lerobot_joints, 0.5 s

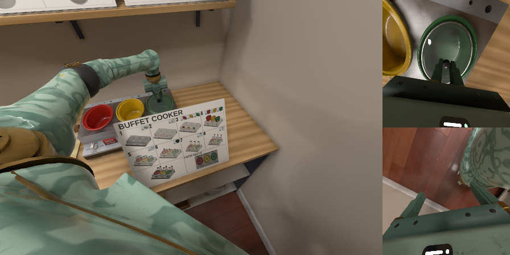R joints 29 29 -128 53 -118 20 -128, 84 -324 558, -26 0 -97, -1 100 0, 110. L joints 78 53 -85 55 114 -94 81, 531 489 987, 1 0 -100, 77 -64 0, 17. Torso joints 428. Base. Head 30 50. Camera 105 39 1461, 56 32 -77, 50 -87 0
{"right_j1.pos": 28.7, "right_j2.pos": 29.1, "right_j3.pos": -127.9, "right_j4.pos": 52.8, "right_j5.pos": -118.2, "right_j6.pos": 20.4, "right_j7.pos": -127.7, "right_grip.pos": 100, "left_j1.pos": 77.8, "left_j2.pos": 52.8, "left_j3.pos": -84.6, "left_j4.pos": 55.4, "left_j5.pos": 114.3, "left_j6.pos": -93.7, "left_j7.pos": 81.2, "left_grip.pos": 15, "t1.pos": 427.8, "forward.pos": 0.0, "left.pos": 0.0, "turn_left.pos": 0.0, "pan.pos": 30.1, "tilt.pos": 50.0}

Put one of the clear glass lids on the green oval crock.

{"right_j1.pos": 28.7, "right_j2.pos": 29.1, "right_j3.pos": -127.9, "right_j4.pos": 52.9, "right_j5.pos": -118.2, "right_j6.pos": 20.4, "right_j7.pos": -127.7, "right_grip.pos": 100, "left_j1.pos": 77.5, "left_j2.pos": 52.9, "left_j3.pos": -84.5, "left_j4.pos": 55.5, "left_j5.pos": 114.5, "left_j6.pos": -93.3, "left_j7.pos": 81.4, "left_grip.pos": 36, "t1.pos": 427.7, "forward.pos": 0.0, "left.pos": 0.0, "turn_left.pos": 0.0, "pan.pos": 30.0, "tilt.pos": 50.0}
